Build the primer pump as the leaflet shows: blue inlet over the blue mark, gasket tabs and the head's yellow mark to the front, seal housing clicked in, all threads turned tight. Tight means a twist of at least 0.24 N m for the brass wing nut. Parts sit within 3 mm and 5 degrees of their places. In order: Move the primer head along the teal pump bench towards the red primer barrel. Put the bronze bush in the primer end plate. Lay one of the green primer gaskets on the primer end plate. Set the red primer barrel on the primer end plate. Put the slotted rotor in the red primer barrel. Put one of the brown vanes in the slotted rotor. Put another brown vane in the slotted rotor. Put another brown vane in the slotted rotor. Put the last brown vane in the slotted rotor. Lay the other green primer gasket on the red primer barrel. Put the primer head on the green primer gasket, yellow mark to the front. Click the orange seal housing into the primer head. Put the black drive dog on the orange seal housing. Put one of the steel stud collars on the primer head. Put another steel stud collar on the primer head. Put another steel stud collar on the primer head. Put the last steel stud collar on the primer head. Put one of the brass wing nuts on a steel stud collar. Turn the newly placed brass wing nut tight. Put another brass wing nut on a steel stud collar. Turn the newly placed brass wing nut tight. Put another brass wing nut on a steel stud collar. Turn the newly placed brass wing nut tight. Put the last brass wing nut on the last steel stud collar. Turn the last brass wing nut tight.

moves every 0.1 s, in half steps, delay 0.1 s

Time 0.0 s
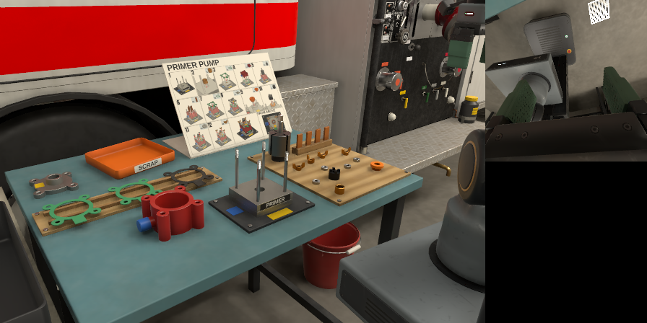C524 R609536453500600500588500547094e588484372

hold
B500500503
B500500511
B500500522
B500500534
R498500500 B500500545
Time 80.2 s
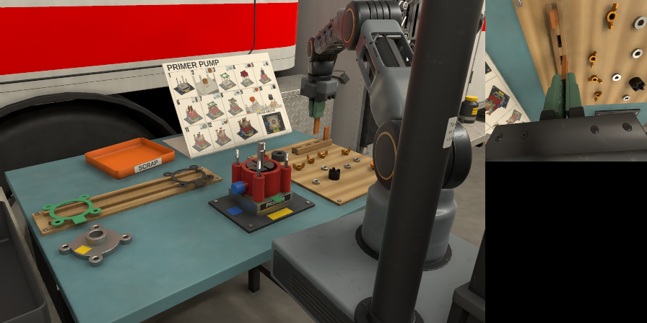C524 R550589542500600501569500427005e557516461

R456464405498454500500
R454466405498454500500
R454466403498454500500
R456466405498454500500
R456466405498454500500
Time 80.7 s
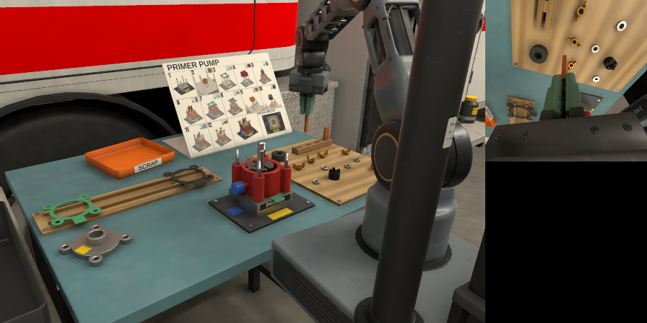C524 R538580518500600501592500461005e554497441

R454466405498454500500
R452466403500454500500
R454466405500454500500
R454466405498454500500
R454466405498454500500
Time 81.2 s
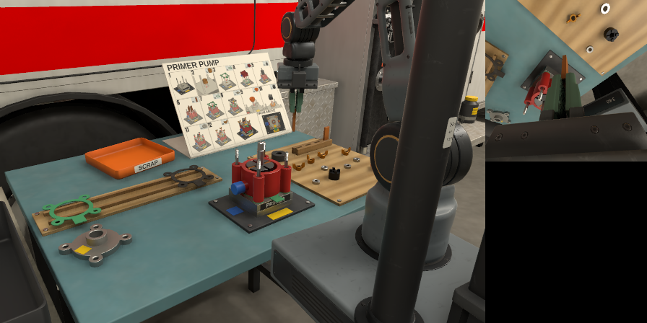C524 R526571493500600501600500502005e555487420

R454466405498454500500
R454464403498454500500
R454468405498454500500
R455484411498456500500
R460508419500462500500
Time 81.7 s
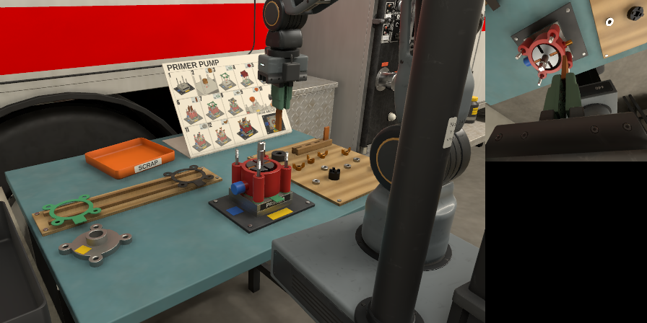C524 R515562468500600501591500542005e561483403

R474546450500476500500
R488576479498488500500
R496576496
R498556500
R500528500
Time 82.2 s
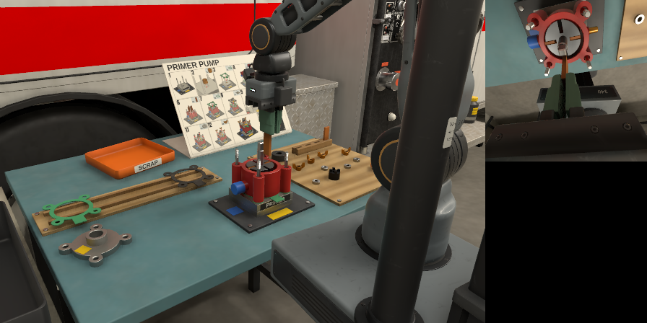C524 R509574456501600500580500560005e560483402

R500508500
hold
hold
R500506500
R500512502
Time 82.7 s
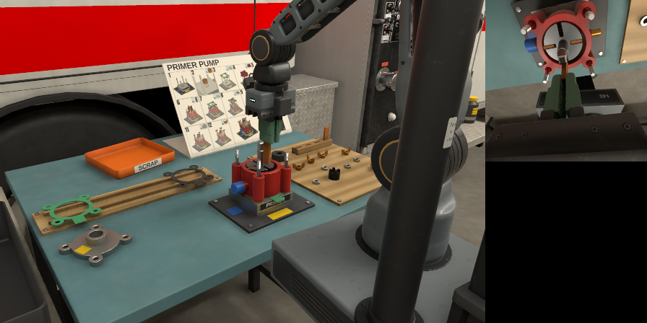C524 R509578456500600500580500559005e559484404

R500516502
R500518500
R500520500
R500526500
R500542500
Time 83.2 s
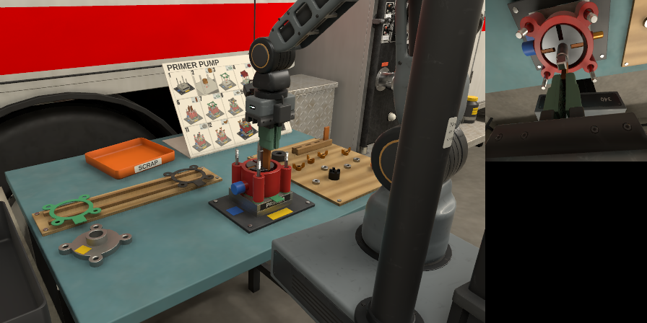C524 R509582456500600500580500559005e557484406

R500556500
R500552500
R500538500
R500520500
hold
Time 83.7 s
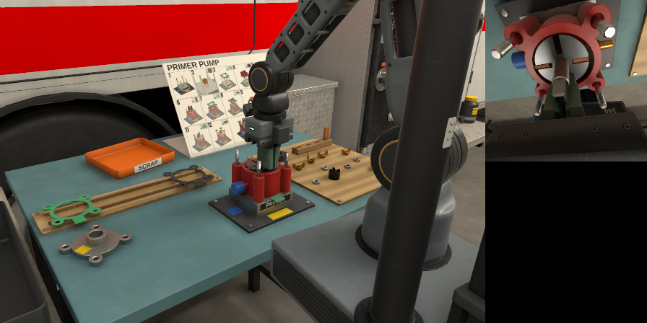C524 R509594456500600500580500559005e551485412

hold
R500500502502500500514
hold
hold
hold
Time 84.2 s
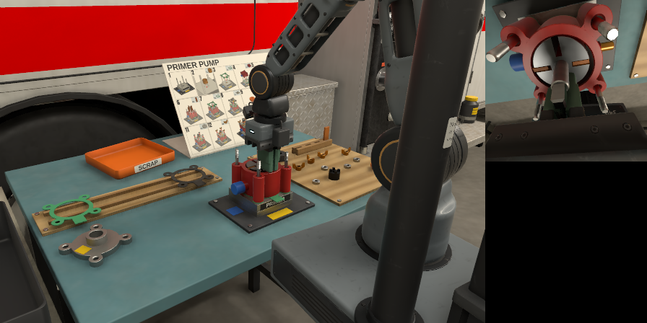C524 R509595456500600501580499559009e551486412

hold
hold
R500498500
R500478500
R500454500
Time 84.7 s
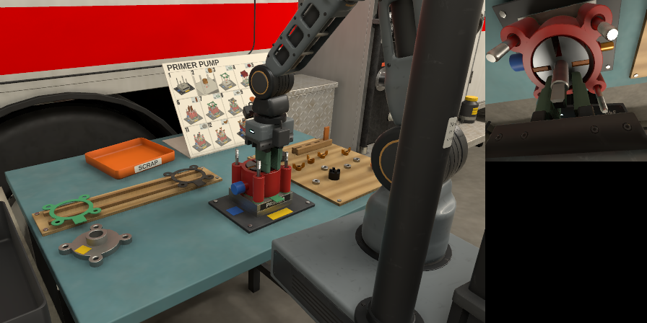C524 R509595456500600501580499559019e551486412

R500434500
R502430504498502500500
R514440527498514500500
R530460556500526500500
R542488581500534500500
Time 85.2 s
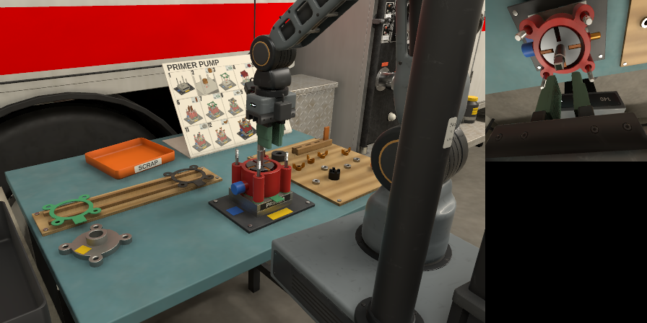C524 R510580458500600500583500556019e558484405

R549510592500540500500
R552522598500544500500
R552524598502544500500
R554524598502544500500
R554524596500542500500
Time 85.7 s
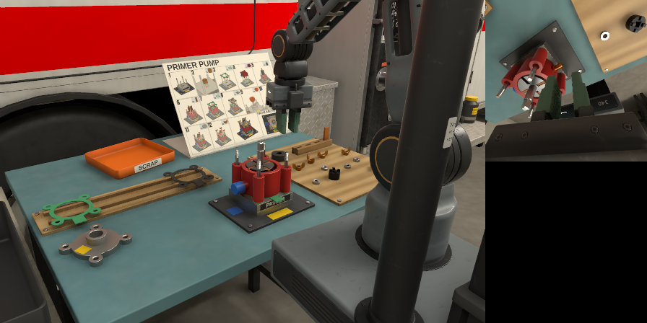C524 R523581481500600500597500524019e555486417

R554524598500542500500
R552526598502544500500
R552526598502544498500
R552524596502542498500
R552524596502542500500
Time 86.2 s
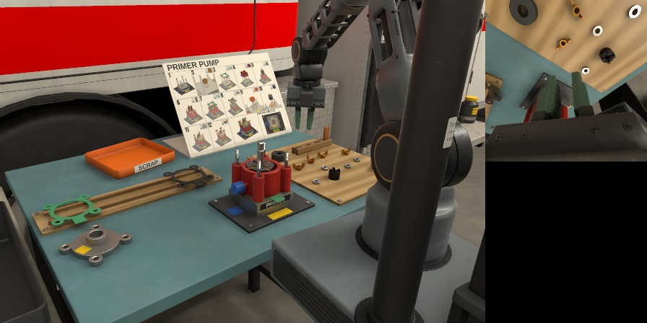C524 R536587507500600500599500485019e554494436

R554526598500544500500
R554526598500544500500
R552526598502544500500
R552524596502544500500
R552526596502542500500
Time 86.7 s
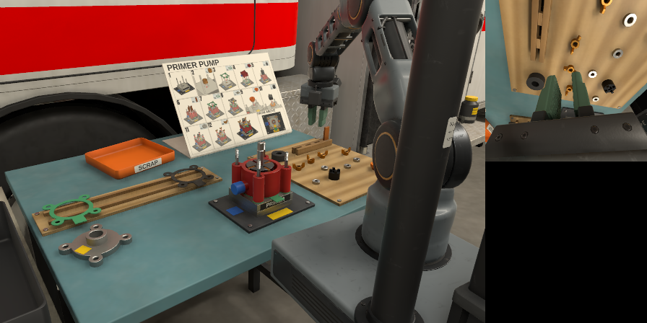C524 R550593532500600500586500449019e558508455

R550526596502542500500
R547526591502540500500
R538522571500532500500
R524518548500520500500
R510510525502510500500
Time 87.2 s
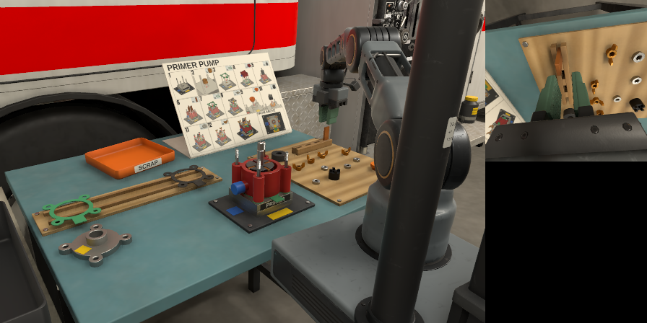C524 R563598555500600500563500422019e563534471

R503506508502504500500
hold
hold
R500510502
R498518500
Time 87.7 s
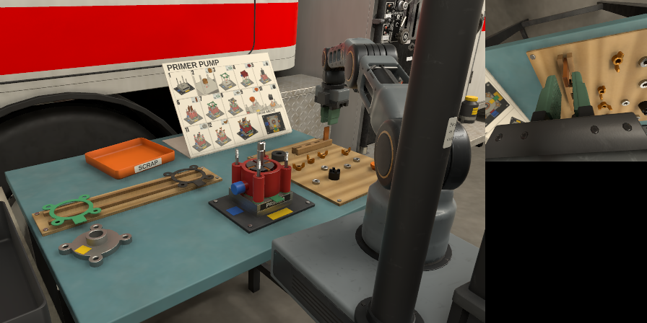C524 R564600558500600500559500419019e564540473

R498524500
R500522500
hold
R500504500
hold
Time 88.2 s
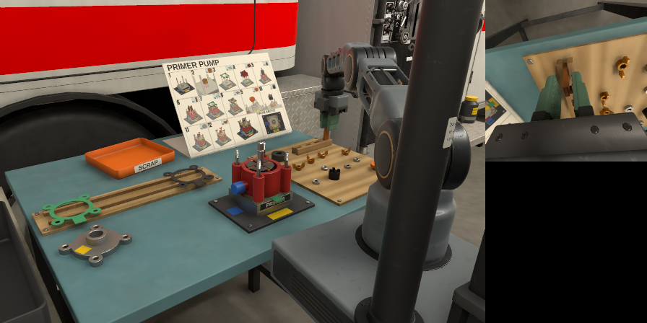C524 R564605558500600500559500419019e564542474

hold
R500500500500500500481
hold
hold
hold
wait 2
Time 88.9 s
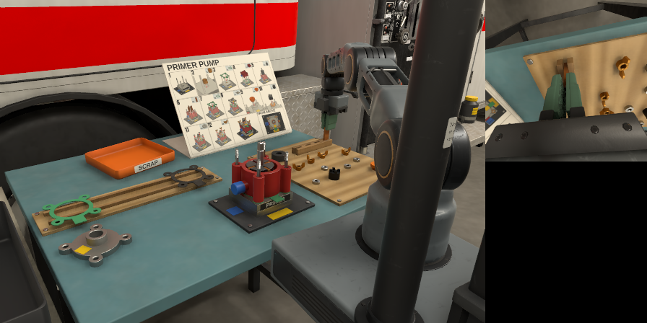C524 R564605558500600500559500419005e564542474

R500496500
R500476500
R498454496500498500500
R484440479500488500500
R468440456500476500500
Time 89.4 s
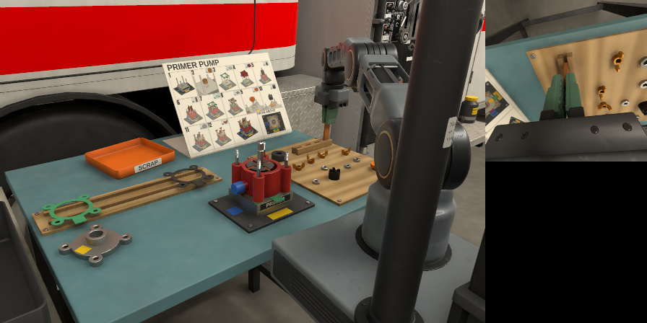C524 R564598557500600500560500420005e564539473

R455448433500466500500
R445460418500458500500
R441468412498456500500
R441470410498454500500
R441470410498454500500
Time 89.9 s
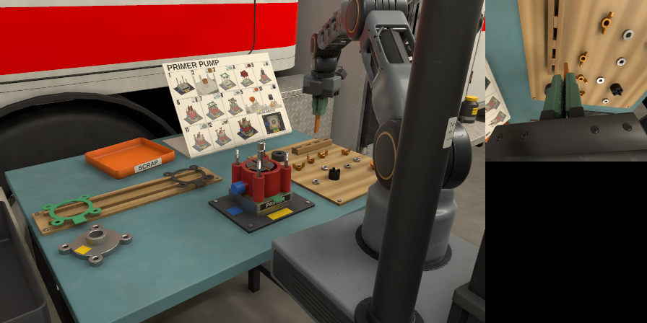C524 R550587538500600501584500445005e559513459

R439470411498454500500
R439470413498454498500
R441470412498454498500
R441470412500454500500
R439470411498454500500
